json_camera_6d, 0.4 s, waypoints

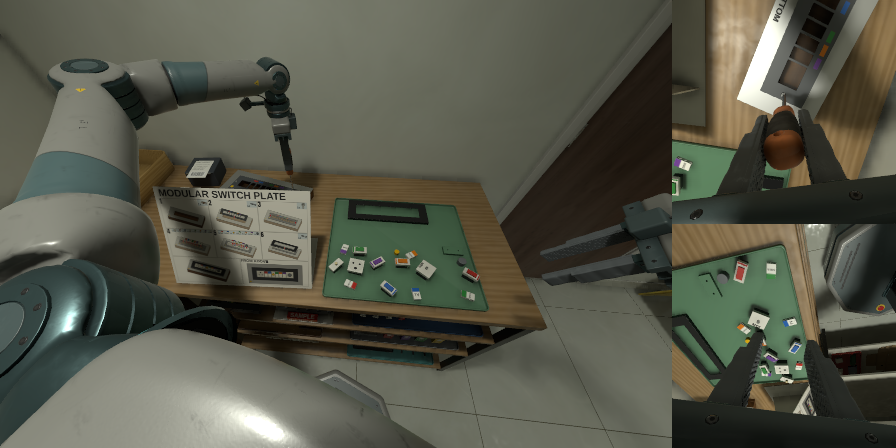R 410 80 438, -38 43 82, -45 69 -57, 46. L -162 -206 779, -1 64 77, -23 -75 62, 32. Base. Head 27 50. Camera 671, 0 -64 -77
{"right": {"position": [0.410, 0.080, 0.438], "rotation": [0.808, 0.585, 0.065, -0.452, 0.687, -0.569], "gripper": 0.046}, "left": {"position": [-0.162, -0.206, 0.779], "rotation": [-0.974, 0.169, -0.150, -0.226, -0.749, 0.623], "gripper": 0.032}, "base": [0.000, 0.000, 0.000], "head": [0.471, 0.871]}

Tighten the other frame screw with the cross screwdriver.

{"right": {"position": [0.410, 0.081, 0.438], "rotation": [0.808, 0.585, 0.065, -0.451, 0.687, -0.569], "gripper": 0.046}, "left": {"position": [-0.163, -0.200, 0.784], "rotation": [-0.929, 0.281, -0.240, -0.369, -0.713, 0.596], "gripper": 0.023}, "base": [0.000, 0.000, 0.000], "head": [0.471, 0.871]}
